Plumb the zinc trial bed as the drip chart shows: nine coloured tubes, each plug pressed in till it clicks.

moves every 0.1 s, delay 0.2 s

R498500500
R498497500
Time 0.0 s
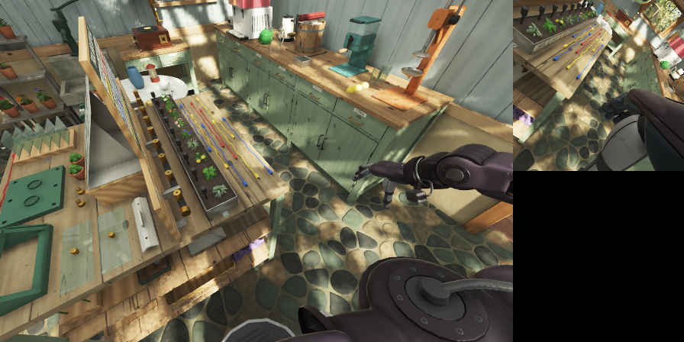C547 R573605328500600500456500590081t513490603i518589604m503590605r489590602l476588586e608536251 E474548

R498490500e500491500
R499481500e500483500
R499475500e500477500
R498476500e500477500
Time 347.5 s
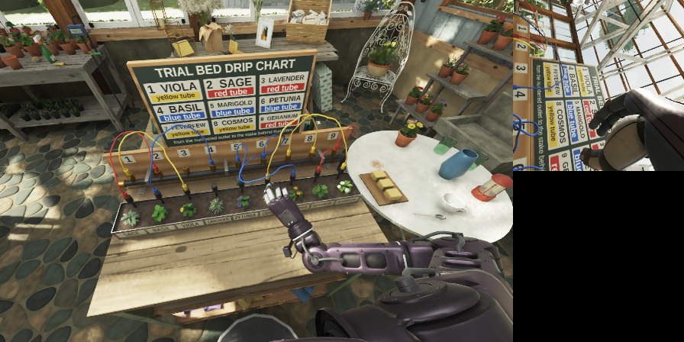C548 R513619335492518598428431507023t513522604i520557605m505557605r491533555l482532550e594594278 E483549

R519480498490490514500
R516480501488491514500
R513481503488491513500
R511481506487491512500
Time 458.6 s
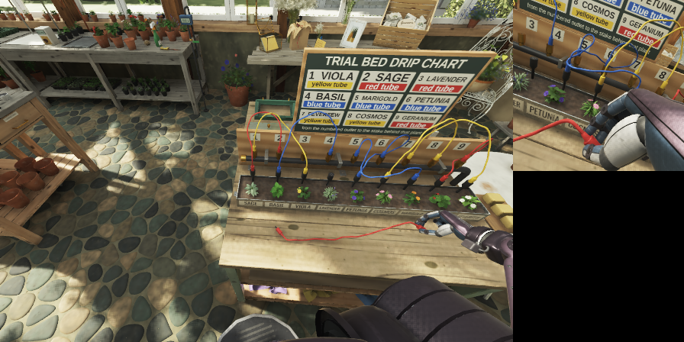C548 R626645318466591523521484596008t512526604i521546605m504547605r491536547l482535543e595601235 E483549

R505519500
R502510500500502498500
Rt501511496i499497499m500493496
hold
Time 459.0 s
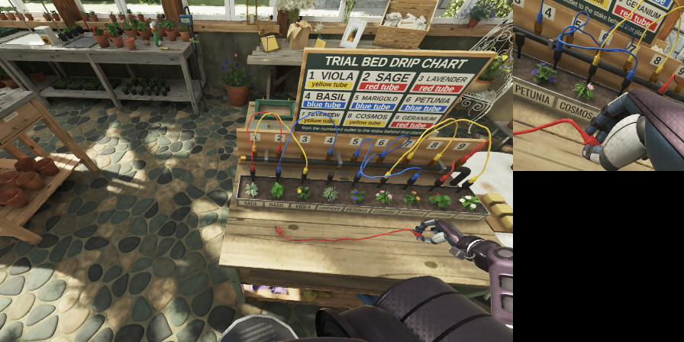C548 R630655318471593524526483595008t513526604i521546605m505546605r491536547l482535543e593605239 E483549

hold
Rm500493497
hold
hold
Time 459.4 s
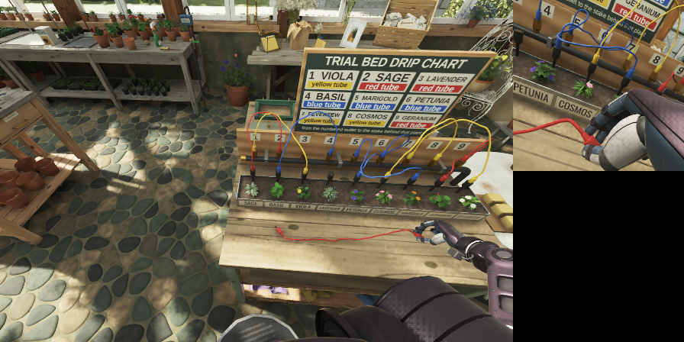C548 R630656318472593524527483595008t513526604i521547605m505546605r491536547l482535543e593605239 E483549

hold
R497502501498499498500e503497501
R497506501497498495500e503497501
R496512502495496490500
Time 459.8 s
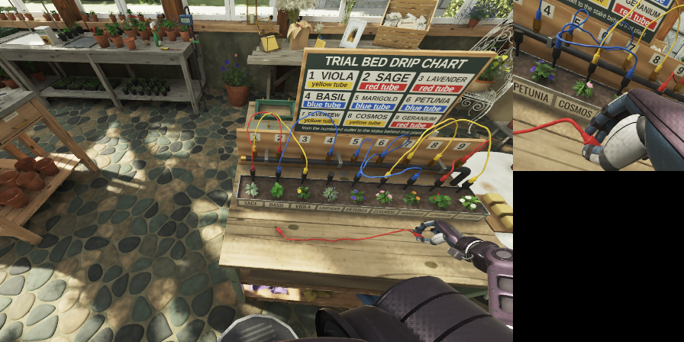C548 R630656318472593524527483595008t513526604i521547605m505547605r491536547l482535543e593605239 E483549

R495516502493495487500
R495519502492495486500
R495521502492495485500
R495523502492495485500
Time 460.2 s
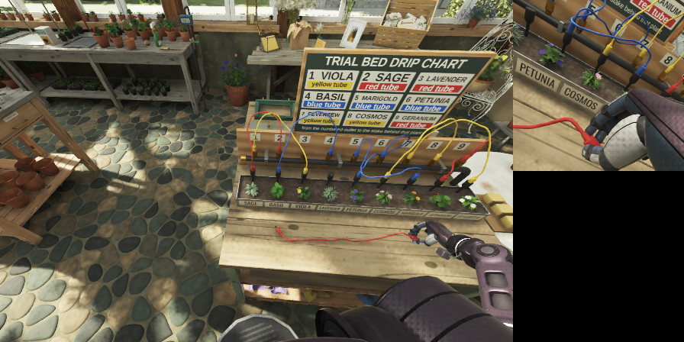C548 R630660318482597517520487597008t513526604i521547605m505547605r491536547l482535543e593605239 E483549

R494524502492495486500
R495523502493495488500
R496521502494496490500
R497518501496498494500t500511497m499492496
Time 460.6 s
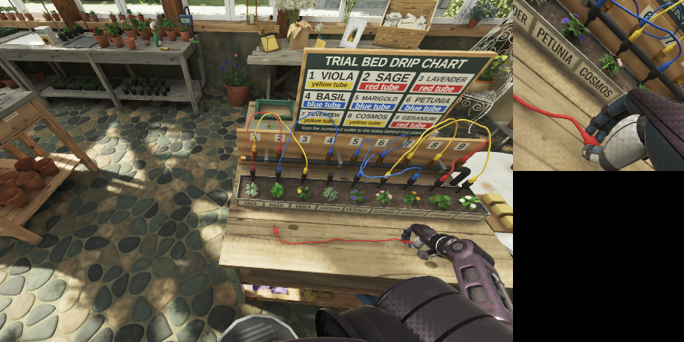C548 R629671318502600504511496599008t513526604i521547605m505547605r491536547l482535543e593606240 E483549

R498515500497499496500t500508498i499497499m499494497
R498508500t500503499i500499500m500498499
Rt500499500i500501500m501501500
Rt500497500i500503500m501504500
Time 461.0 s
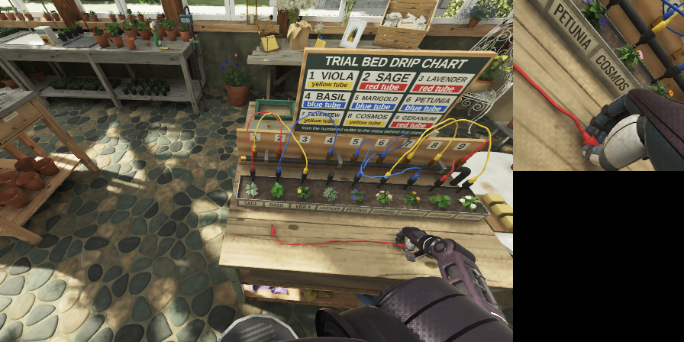C548 R628678318510599499507500600009t513525604i521547605m505546605r491536547l482535543e591608244 E483549

Rt500495500i500505500m500506500
Rt500494500i500510500m500510500r500498502l500500502
Rt500497500i499508500m500507500r500499503l500499503
Rt500501500r500498506l501498505
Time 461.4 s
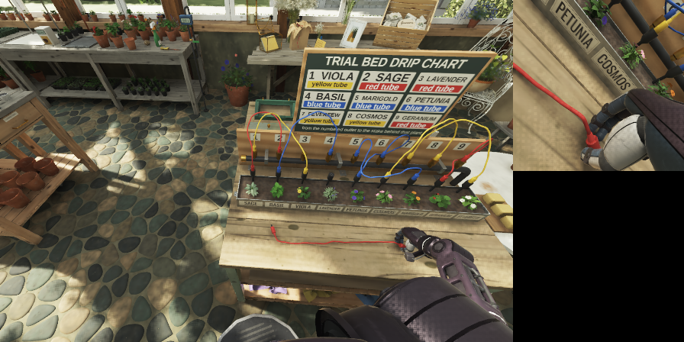C548 R628678318511599499507500600017t513521604i521551606m505551605r491536547l482535543e591608244 E483549

R498498500i499501499l500499503
R498490500i500500499r500500503l500500503
R498480500i500499500r500500502
R498472500r500500502
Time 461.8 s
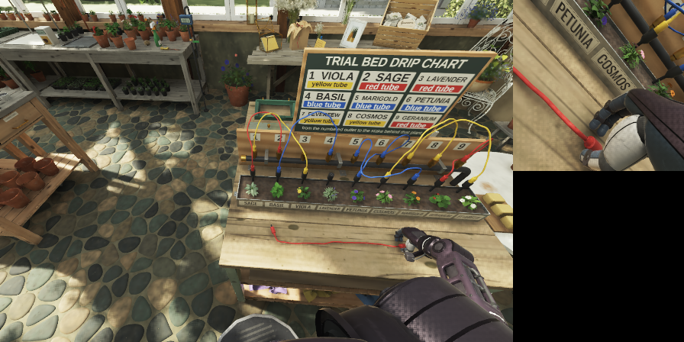C548 R628678318511599499507500600024t513521604i520557605m506557605r492534553l482533547e591608244 E483549

R498471500l501500501
R498476500
R498482501
R499490501i500501500l500499501
